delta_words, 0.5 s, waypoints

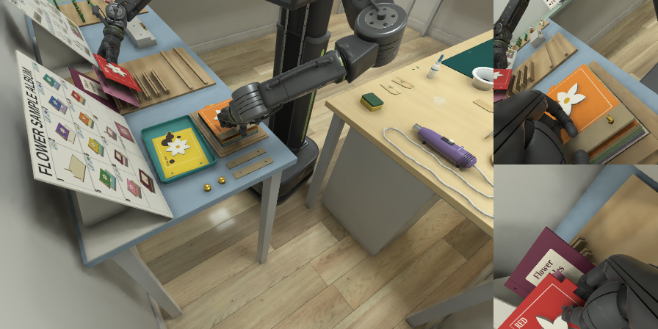R -458 473 834, 44 5 -90, -66 69 -29, 0, tips 13 36 104, 20 44 105, 6 44 105, -8 36 47, -18 35 43. L -23 527 566, 5 100 7, 55 3 -83, 10, tips 14 -23 91, 15 -53 92, 6 -38 54, -9 -35 49, -18 -34 44. Base. Camera 1368, 1 77 64, 100 -1 0

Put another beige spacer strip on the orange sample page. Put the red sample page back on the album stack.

R right 12 up 1 near 2 tipaway 1 ccw 1 tipright 2t506532480i496482491m497484490r500500500l500500500 L down 10 tipleft 1 open 1t500501500i500499500m500500500r500500500l500500500 B500500500
